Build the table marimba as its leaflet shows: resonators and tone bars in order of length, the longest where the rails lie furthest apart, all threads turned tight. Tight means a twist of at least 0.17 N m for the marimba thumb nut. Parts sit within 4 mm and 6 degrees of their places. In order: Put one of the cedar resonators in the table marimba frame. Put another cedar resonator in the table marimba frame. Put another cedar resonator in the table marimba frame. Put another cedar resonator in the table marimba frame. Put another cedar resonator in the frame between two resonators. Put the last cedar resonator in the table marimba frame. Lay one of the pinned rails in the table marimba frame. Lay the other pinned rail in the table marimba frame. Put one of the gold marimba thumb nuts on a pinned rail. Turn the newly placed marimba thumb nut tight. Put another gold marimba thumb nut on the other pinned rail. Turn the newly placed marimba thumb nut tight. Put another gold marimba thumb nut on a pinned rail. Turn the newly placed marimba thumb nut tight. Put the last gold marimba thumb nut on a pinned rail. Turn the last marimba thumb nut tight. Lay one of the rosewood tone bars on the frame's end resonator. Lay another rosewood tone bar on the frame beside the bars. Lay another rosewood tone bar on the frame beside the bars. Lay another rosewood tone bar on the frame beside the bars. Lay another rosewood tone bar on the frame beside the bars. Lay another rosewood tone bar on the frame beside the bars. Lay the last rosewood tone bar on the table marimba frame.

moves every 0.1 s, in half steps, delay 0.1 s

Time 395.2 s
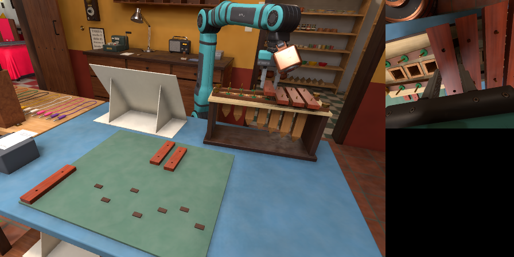C527 R578554447500600500598500478036

R499526502
R499522502
R497514501
R497508501
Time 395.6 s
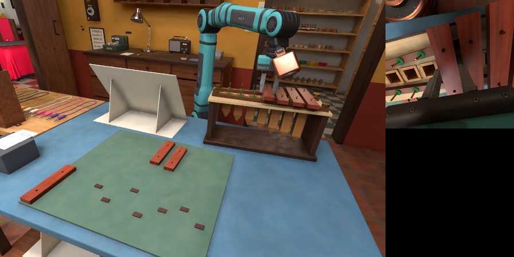C527 R578558447500600500598500478036

hold
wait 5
R497498503
hold
hold
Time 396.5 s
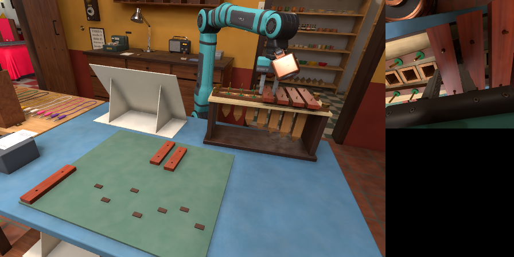C527 R577559447500600500598500478036

R499498504500500500510
R499498502500500500503
R499482502
R499456502
